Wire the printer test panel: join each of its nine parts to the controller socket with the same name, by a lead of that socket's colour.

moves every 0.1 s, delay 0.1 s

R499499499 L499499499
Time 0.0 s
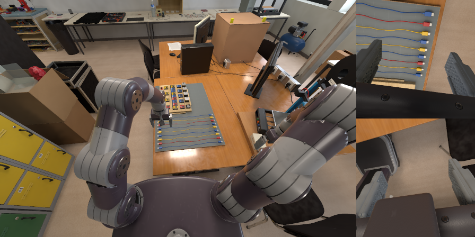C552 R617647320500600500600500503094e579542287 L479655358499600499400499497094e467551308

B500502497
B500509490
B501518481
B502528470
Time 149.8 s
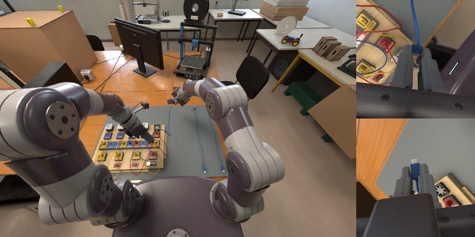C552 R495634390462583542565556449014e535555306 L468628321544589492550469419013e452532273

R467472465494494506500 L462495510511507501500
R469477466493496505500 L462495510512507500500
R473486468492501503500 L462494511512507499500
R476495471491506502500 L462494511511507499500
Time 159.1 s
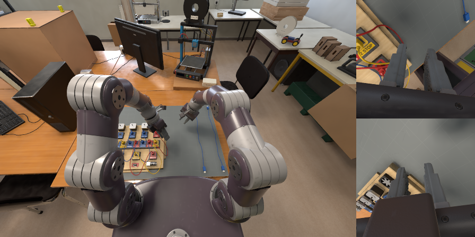C552 R515661374466593512580535451027e543565313 L491651331534590473571457444028e463546303

R538514519510485492500 L541522478486489507500
R540509521508486491500 L542521478486489506500
R541504524507487490500 L541520479488489506500
R542500527506487487500 L539517479491489508500
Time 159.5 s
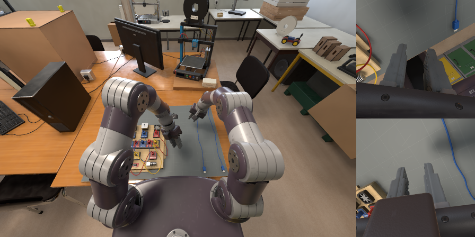C552 R532665383474595517591530472027e548570317 L507660322529587461583456465028e475553308

R544496529506487485500 L538514479495489510500
R544494530507488485500 L536512478497489512500
R543493529507488486500 L536511478499488514500
R539494527507489487500 L535510479499488515500
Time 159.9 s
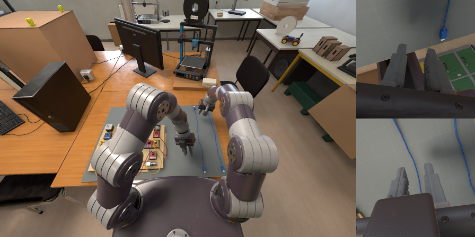C552 R550664395490597522599512491027e553573322 L522665314519590461594471480028e488556305

R533495523507490489500 L534510479498489515500
R523496517505493492500 L533510479497489514500
R514496510503496495500 L530511480497489513500
R506498504502498497500 L523512483496491511500
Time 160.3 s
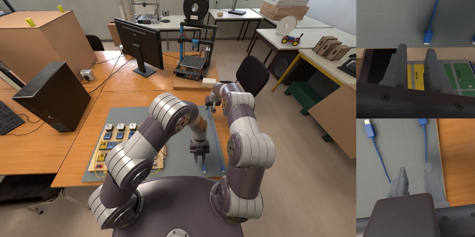C552 R560662403498596528600501502027e555576325 L536670306506592460600492496028e501561300

L516513488495494508500
L509511493495497504500
L503508496497499501500
hold
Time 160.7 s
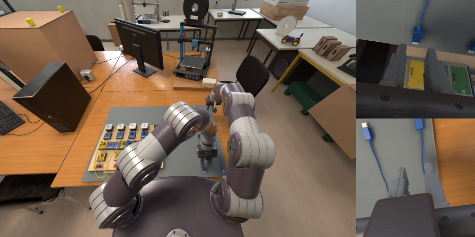C552 R561662403499596529600500503027e555576325 L540675302501589455600500502028e507568301

hold
L500499499500500500500
hold
hold
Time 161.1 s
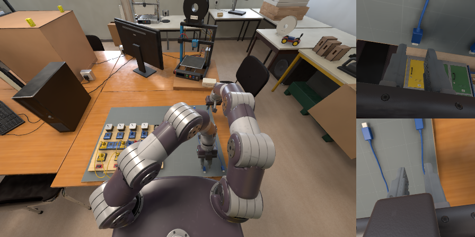C552 R561662403499596529600500503027e555576325 L541675302501589455600500502028e507568301

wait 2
R498498499 L498500499
R497498499
L498500500
hold
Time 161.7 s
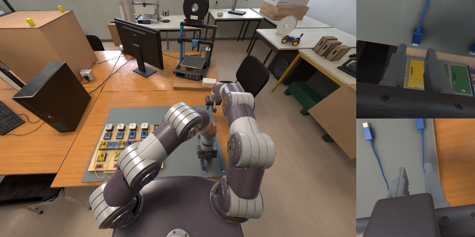C552 R560662403499596529600500503027e555576325 L540675302501589455600500502028e507569301

L499499499
hold
L499500499499500500500
L499501499497500500500
L499503499493499499500
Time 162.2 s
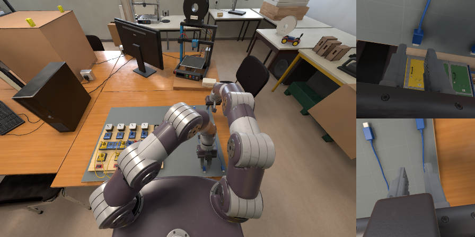C552 R560662403499596529600500503027e555576325 L540675302500588453600500502028e507569302

L500504500490499499500
L499507500487500499500
L499508500485500499500
L499508500484500499500
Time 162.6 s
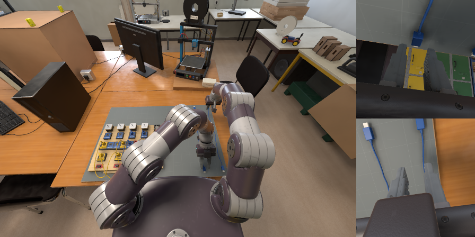C552 R560662403499596529600500503027e555576325 L540678303502579438600500503028e508578309

L499508500485500499500
L499507500488500500500
L499506499492500500500
L499505499495500499500
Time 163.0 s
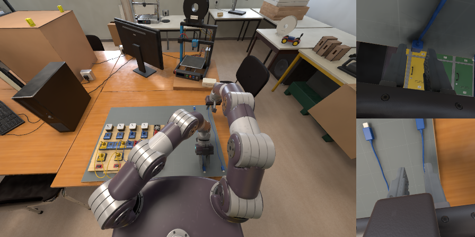C552 R560662403499596529600500503027e555576325 L540681303502567425600501503028e508590314

L499503499497499499500
L499501499498499500500
hold
hold
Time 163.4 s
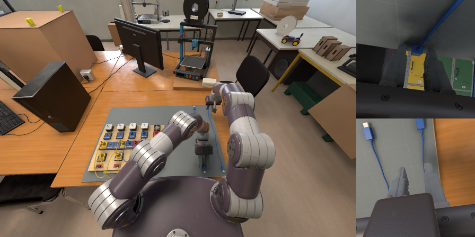C552 R560662403499596529600500503027e555576325 L540682303502564423600500503028e508593315

L500499499500500500472
hold
hold
hold
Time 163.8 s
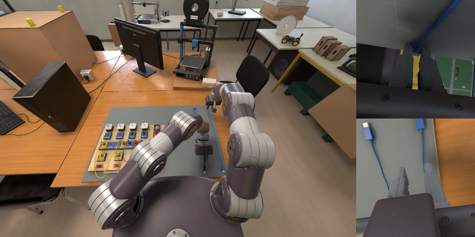C552 R560662403499596529600500503027e555576325 L540682303502564423600500503013e508593315

hold
L499496501501500499500
L499491503503500498500
R497499501 L497485506505501496500
R493501504501500500500 L494480509508503493500
R487503509502500500500 L489477511510505491500
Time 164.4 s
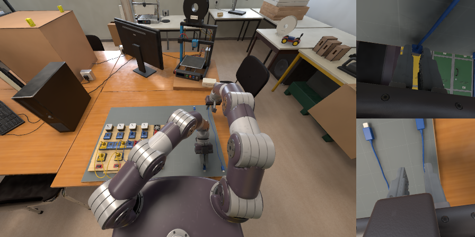C552 R559662404499596529600500503027e554577325 L539678305505567426600496502013e505585314

R480506513503500500500 L484478512511507489500
R473508518504500500500 L480481512511509487500
R469509522504500500500 L477485510511510487500
R467510524505500500500 L476487509510510487500
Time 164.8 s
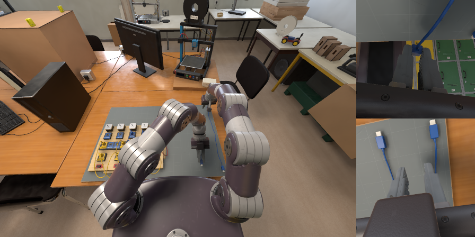C552 R551665410499594533600500503027e550583329 L533670310510577437597479490013e498571312

R468512523506500500500 L477488509509509487500
R474513519507500500500 L479489508507508487500
R481514515507500500500e490522503 L481489507506507488500e488492501
R488512509507500501500 L484491505505506490500e484488500
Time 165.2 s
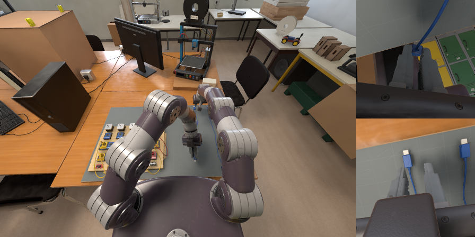C552 R540671419499592540600500503027e544592333 L524665314518581444589463475013e489563311

R494509504505500501500 L488492504504504492500e487492501
R498504501503500500500 L493495501502503496500e493496501
R499502499 L497498500e498500501
R500500499501499500500 L499499499500500500500e500501501
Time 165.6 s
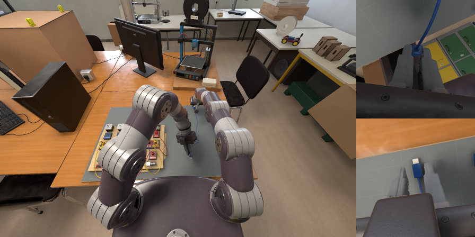C552 R538674422499589545600500503027e543594333 L520663315523581447584456469013e486560311

Le500501501
hold
hold
R499499499501501500500
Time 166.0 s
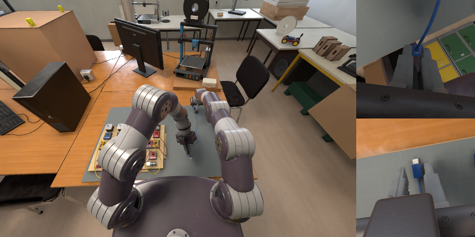C552 R537675422498589545600500504027e543594332 L520663315523581447584456469013e486560311

R499500499503501500500
R500502498507500500500
R500504498510500500500
R500505499513501500500
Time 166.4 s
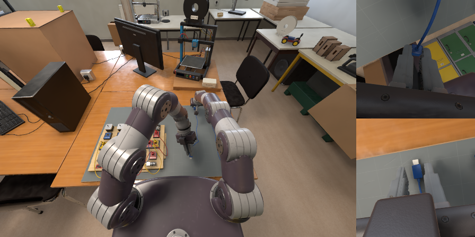C552 R538676421499585553600500503027e543593330 L520663315523581447584456469013e486560311

R500506499515501500500
R499506498516500501500
R498506498515500501500
R498506498512500501500
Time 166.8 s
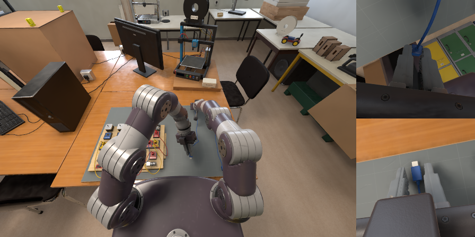C552 R537679421499572570600500502027e544600323 L520663315523581447584456469013e486560311

R499506498509500500500
R500505498506500500500
R500503498
R500500499502500500500
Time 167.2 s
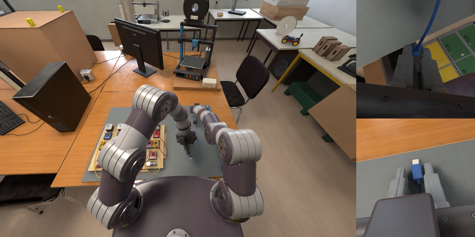C552 R537681421498565576600500502027e544610316 L520663315523581447584456469013e486560311

hold
R500499499
R500499499500500500473
hold
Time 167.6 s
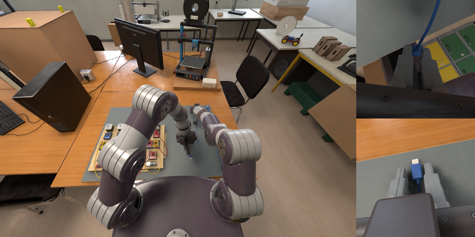C552 R537681421498564577600500502014e544611316 L520663315523581447584456469013e486560311

hold
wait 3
R499494497499500500500 L497497500501501499500
R499488494497501500500 L495494501503502499500
R498480491494502501500e498460509 L491489502505504498500e497495496
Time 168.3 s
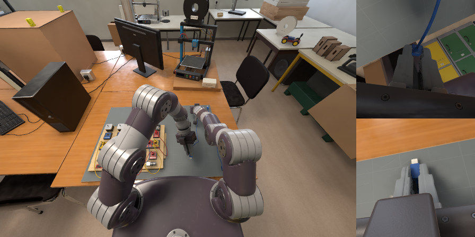C552 R537680420498565576600500502014e544607316 L519663315523582447583455468013e485559310

R495474488491503503500e498470509 L487484503507505497500e488483491
R491471485489505506500 L483480505509506495500
R485471483487506509500 L481477505510507494500
R484471483487508510500 L480476505510508494500
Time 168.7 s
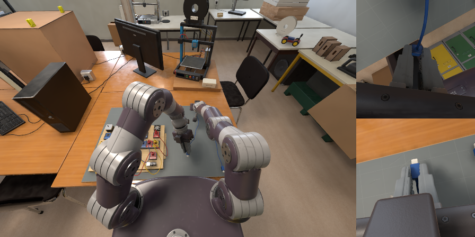C552 R535671416498574567600506496014e543594316 L514657317525585454578455457013e479551305

R482472484487508512500 L480476505510508494500
R481473485487508513500 L481476506509508494500
R480473485488508514500 L482476505508508493500
R479474485489508514500 L482476505508508492500
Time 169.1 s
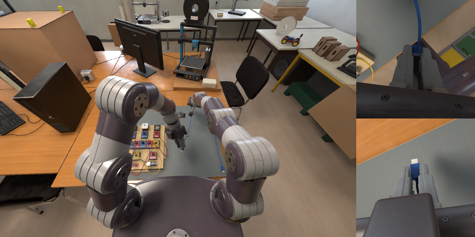C552 R528660410492584554596521482014e542584315 L506647320528589463568454443013e471543297

R479473485490507515500 L481476505508507492500
R479472485491507516500 L482476505508507492500
R479473485491506516500 L482476504507508491500
R479472486492505516500 L481476504507508491500
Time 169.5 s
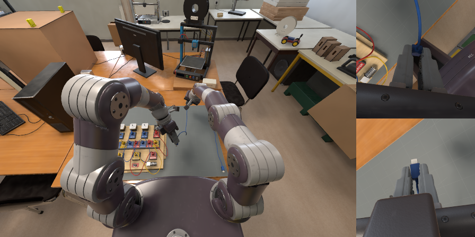C552 R520649404479587544587537468014e542577313 L499637323536588470555454431013e464538290

R479472487493505516500 L480477504507507492500
R479472486494504516500 L477481503507507494500
R478472486494504516500 L473485503508506495500
R476474484495504514500 L468490502510505497500
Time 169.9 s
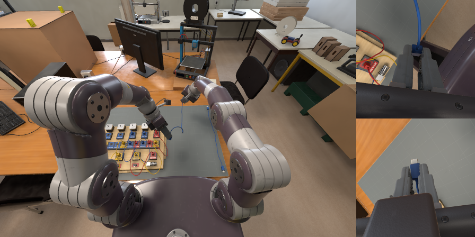C552 R511638398462585538575552459014e543572310 L490629325543587475543456421013e458535284

R473476482496503513500 L463494502511505500500
R469480478496503510500 L460496501511505501500
R466485475496503506500 L460497501512505501500
R462489471495503503500 L459498501513505501500
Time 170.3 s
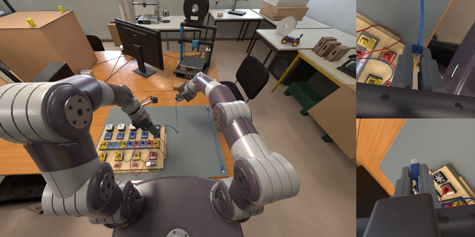C552 R500629391451580535563560452014e541567303 L475626326544588486536468412013e453533278

R460491469495503502500 L459498501513505501500
R459493468494503501500 L460497501512505500500
R458494467494503501500 L460497501512506500500
R458494467494503501500 L461498501512506500500
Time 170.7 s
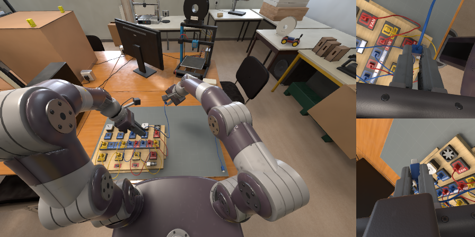C552 R483626378451581531560557444014e535562297 L458625327545589499529485405013e450533274

R458494467494503501500 L461497501512506499500
R458495468494504501500 L461497501512506499500
R458497470494505501500 L460497501512506498500
R459500473493507501500 L460497501512506498500
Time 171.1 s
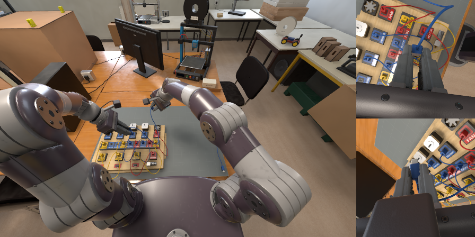C552 R465624365452583528556553436014e529560293 L442624327548587510520501402013e444534274

R461502477492508501500 L461496501512507498500
R462505482492510501500 L461496501512507498500
R463508485491512502500 L462497501511507497500
R463510488491514502500 L463500501509506498500
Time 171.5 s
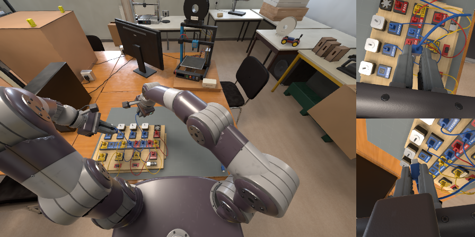C552 R449626357455586524546545424014e519561294 L425622328553582520511517402013e435537277

R464511490490515503500 L466505501506506499500
R464512490490516504500 L470513502502504500500
R464512490490515504500 L474522503497502501500
R464513491491514505500 L478529503493501503500
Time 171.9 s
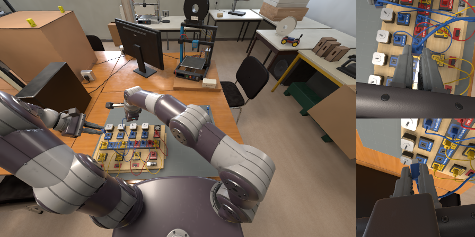C552 R434631352457588521527534410014e508567297 L412626329557580522504524403013e424542282

R466516493490513506500 L480533504491500504500
R471520497489511507500 L484535505491500503500
R476525501488508507500 L487536507491500502500
R481532505487505508500 L490537509492500500500
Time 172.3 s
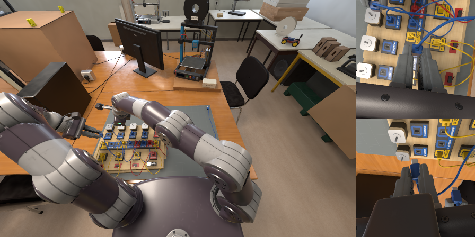C552 R420639350454588515508521403014e499578301 L404639331554583511502512401013e415551291

R485537508487502510500 L491536510493500499500
R488539510488500511500 L493536510495499498500
R491538511490500510500 L495536510496499496500
R493533509494500509500 L496534509497500495500
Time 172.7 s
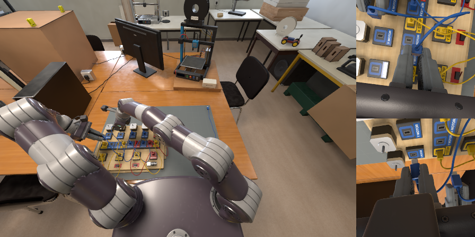C552 R413654353444583501504504400014e496594309 L400655335556583503502502400013e407565299

R494529507497500508500 L497531507499500495500
R497522505499500506500 L499525504500500496500
R500515503 L500518502
R501509501500500502500 L501511500
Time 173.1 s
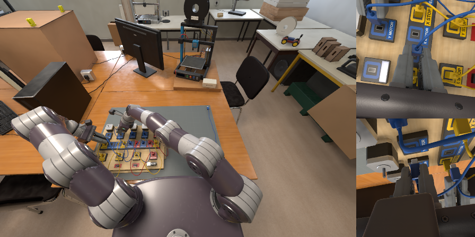C552 R411666356437577497504499400014e496604312 L399667337562578501502500400013e402576303

R501505499 L501506500500499500500
hold
hold
L501499499
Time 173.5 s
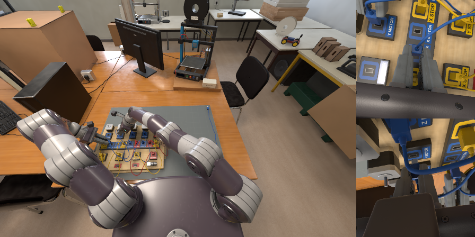C552 R410668356436577497504499400014e496606312 L399669338562578501503500400013e402578304

hold
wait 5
R502499499
R503499499 L502499499
hold
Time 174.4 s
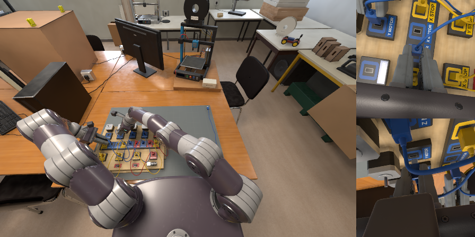C552 R411668356436577497504499400014e497606312 L399670338562578501503500400013e402577304

hold
hold
R501500499 L502501500
R501502500 L502503500
R501505500e498500502 L501504499e499505501
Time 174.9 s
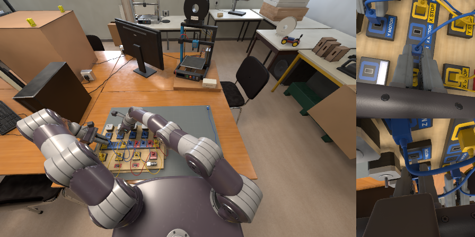C552 R411668356436577497504499400014e496606313 L399670338562578501503500400013e402578304

R501506499 L500505499
R501506499 L501505499
R501508498 L501506499
R501509499 L501507499
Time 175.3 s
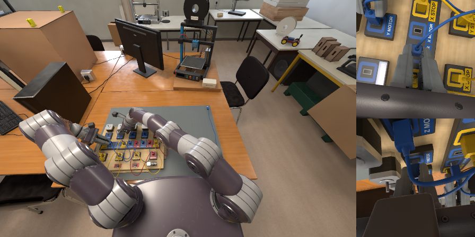C552 R410670357436577497504500400014e496606313 L399672338562578502503500400013e401579304

R501512499 L501509500
R501514499 L501511500
R501515499 L501512500
R501513499
